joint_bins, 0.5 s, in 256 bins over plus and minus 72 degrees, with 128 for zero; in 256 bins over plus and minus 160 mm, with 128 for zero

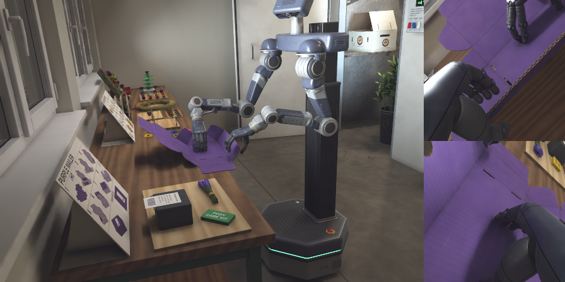R joints 6 35 -11 64 44 -89 -76, 531 -84 755, 2 2 -100, 12 99 3, 96, tips 16 -11 122, 21 106 124, 4 107 125, -13 107 121, -28 103 103. L joints 8 -14 -9 117 18 -55 -25, 422 126 783, 24 -10 -97, -90 36 -26, 44, tips 15 -17 124, 21 -76 125, 4 -76 125, -13 -77 122, -28 -79 109. Torso joints 529. Base. Camera 933 1650 1346, -24 -92 -30, -96 27 -7

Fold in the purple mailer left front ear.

128 128 128 128 128 128 128 232 128 128 128 128 128 128 128 128 128 128 128 128 128 128 128 128 152 128 117 129 111 133 117 128 128 128 128 128 128 128 128 128 128 128 128 128 128 128 128 128 128 128
